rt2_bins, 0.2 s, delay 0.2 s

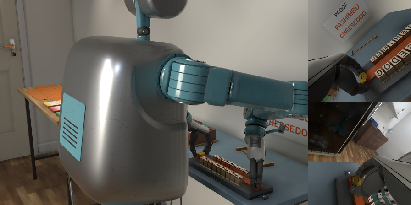R 399 -142 45, -2 -1 -100, -74 -67 3, 34, tips 15 22 124, 23 72 126, 6 71 125. L 395 149 45, 3 -1 -100, -100 -2 -3, 35, tips 15 -22 124, 23 -71 125, 6 -72 125. Base. Camera -433 -982 589, 47 85 -24, 87 -49 -3

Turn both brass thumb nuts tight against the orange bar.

0 128 128 128 128 128 143 200 128 127 128 128 125 128 128 125 128 127 128 128 127 129 141 198 128 126 128 128 131 128 128 130 128 128 128 128
